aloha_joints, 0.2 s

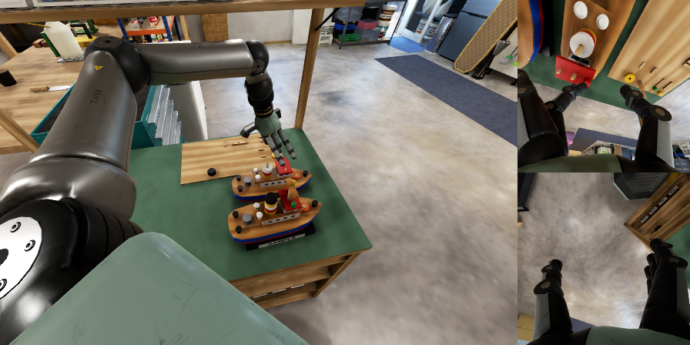R joints 1 131 10 126 -70 38 46, 378 -396 1180, 0 1 -100, 0 100 1, 126, tips 0 -75 145, 23 74 147, 0 74 147, -23 74 147. L joints 105 50 -109 89 -71 10 14, 614 306 1028, 17 -13 -98, 45 89 -4, 50, tips 0 35 145, 23 -103 129, 0 -33 147, -23 -103 129. Torso joints 786. Base. Head 33 48. Camera 119 42 1510, 56 36 -75, 54 -84 0
[1.841, 0.871, -1.894, 1.558, -1.239, 0.169, 0.244, 0.40, 0.000, 0.035, 0.145, 0.023, -0.103, 0.129, 0.000, -0.033, 0.147, -0.023, -0.103, 0.129, 0.014, 2.278, 0.168, 2.197, -1.220, 0.657, 0.805, 1.00, 0.000, -0.075, 0.145, 0.023, 0.074, 0.147, 0.000, 0.074, 0.147, -0.023, 0.074, 0.147, 0.786, 0.000, 0.000, 0.000, 0.572, 0.841]

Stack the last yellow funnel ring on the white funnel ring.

[1.782, 0.786, -1.893, 1.378, -1.210, 0.150, 0.314, 0.40, 0.000, 0.035, 0.145, 0.023, -0.102, 0.129, 0.000, -0.033, 0.147, -0.023, -0.102, 0.129, 0.017, 2.277, 0.167, 2.198, -1.221, 0.657, 0.804, 1.00, 0.000, -0.075, 0.145, 0.023, 0.074, 0.147, 0.000, 0.074, 0.147, -0.023, 0.074, 0.147, 0.786, 0.000, 0.000, 0.000, 0.572, 0.841]
